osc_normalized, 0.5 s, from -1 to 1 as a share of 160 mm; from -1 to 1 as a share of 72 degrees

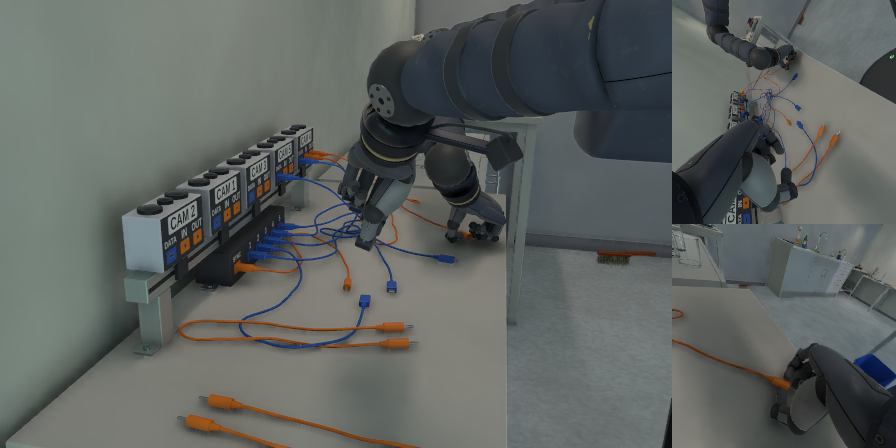R 284 -212 -4, 20 -28 -94, -73 -68 5, 7, tips 19 31 105, 18 64 108, 6 43 75, -10 40 67, -22 39 60. L 358 274 149, 34 2 -94, -5 100 0, 11, tips 17 -28 106, 17 -66 108, 7 -44 74, -10 -40 66, -21 -39 60. Base. Camera 198 952 397, 26 -91 -31, -96 -28 1

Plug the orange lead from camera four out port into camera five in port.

[0.001, -0.001, -0.003, 0.000, 0.000, 0.000, 1.00, -0.001, 0.024, -0.002, 0.007, -0.052, 0.002, 0.000, 0.000, 0.000, 0.000, 0.000, 0.000, 0.000, 0.000, 0.000, 0.000, 0.000, 0.000, 0.000, 0.000, 0.000, 0.77, 0.000, 0.000, 0.000, 0.000, 0.000, 0.000, 0.000, 0.000, 0.000, 0.000, 0.000, 0.000, 0.000, 0.000, 0.000, 0.000, 0.000, 0.000]
